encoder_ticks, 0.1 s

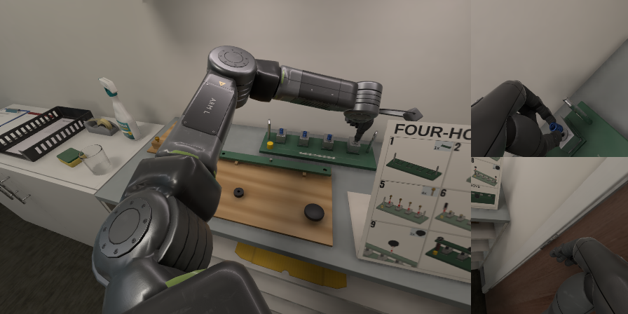R joints 119 82 -64 120 -85 102 -142, 348 -363 311, 0 0 -100, 100 0 0, 96, tips 15 -12 123, 21 106 124, 4 106 125, -13 107 122, -28 104 102. L joints 113 50 -121 85 55 -56 79, 643 383 82, 16 8 -98, -87 -46 -17, 2, tips 16 -35 124, 16 -59 125, 6 -44 66, -10 -42 59, -22 -40 54. Torso joints 246. Base. Head 62 39. Camera 73 75 492, 31 69 -66, 88 -47 -7
3400,2981,1320,3414,1083,3212,435,96,15,-12,123,21,106,124,4,106,125,-13,107,122,-28,104,102,3334,2615,668,3011,2679,1415,2950,2,16,-35,124,16,-59,125,6,-44,66,-10,-42,59,-22,-40,54,246,0,0,2048,2755,2494

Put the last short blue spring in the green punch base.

3400,2981,1320,3414,1083,3212,435,96,15,-12,123,21,106,124,4,106,125,-13,107,122,-28,104,102,3334,2615,668,3011,2679,1415,2950,0,16,-41,122,17,-54,124,6,-44,66,-10,-42,59,-21,-40,54,246,0,0,2048,2754,2493
